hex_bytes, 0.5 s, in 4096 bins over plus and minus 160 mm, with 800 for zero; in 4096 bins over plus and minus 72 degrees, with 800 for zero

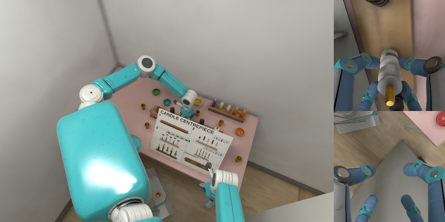R 182 861 149, -1 100 1, 86 1 -50, 51, tips 0 -32 124, 33 0 123, 0 32 123, -32 0 123. L 123 1081 645, 0 100 0, -19 0 98, 38, tips 0 26 123, 26 0 123, 0 -26 123, -25 0 123. Base. Camera 1177, 0 84 54, 100 0 0

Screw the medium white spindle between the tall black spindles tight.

8008008008008008009828008008008008008008008008008008008007FD7F87FA8018018DBC928007B48037A880080480085780384B800805800800800
